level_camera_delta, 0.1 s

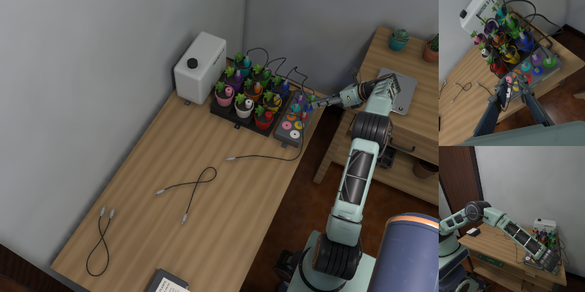R 396 1326 951, -66 71 24, 64 36 68, 24. Base. Camera 1511, 0 87 50, 100 0 0

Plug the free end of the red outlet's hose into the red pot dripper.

R472474487472519509500
